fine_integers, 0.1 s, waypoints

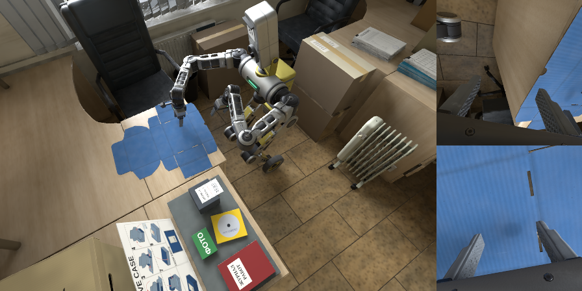R 531 -160 785, 19 -2 -98, -7 -100 0, 76. L 305 -55 814, 29 -28 -91, 95 -1 31, 80. Base. Camera 715 689 1806, -25 -47 -85, -86 52 -4
53116,-15998,78487,31157,-1157,2920,7600,30456,-5496,81374,19818,18705,288,8000,0,0,0

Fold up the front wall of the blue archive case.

55596,-15880,76496,31111,-1346,3268,7600,30463,-5511,81417,19817,18701,291,8000,0,0,-3
